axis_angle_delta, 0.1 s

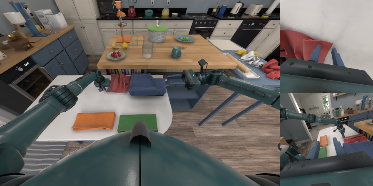R 470 -157 1081, 0 99 -10, 100 0 1, 44. L 659 277 822, 25 -9 -96, 0 100 -10, 37. Base. Head 0 49. Camera 107 0 1401, 66 0 -75, 0 -100 0

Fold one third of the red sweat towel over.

right position: 0.0 0.0 0.0
left position: 0.2 0.0 -0.7; rotation: 0.84 -0.52 0.15 0.1
base: 0.0 0.0 0.0
